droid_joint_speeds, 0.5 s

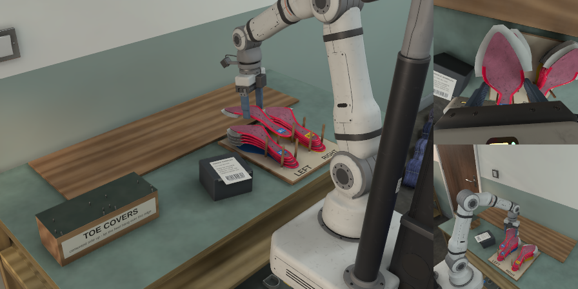R joints 10 16 109 -2 64 155, 487 -80 151, -16 0 -99, 27 -96 -4, 76. Torso joints 429. Base. Camera -419 921 833, 63 -59 -51, -68 -73 1

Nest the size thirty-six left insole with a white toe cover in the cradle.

[0.07, 0.03, 0.01, 0.02, -0.03, 0.10, 0.31, 0.000, 0.000, 0.000, 0.000]
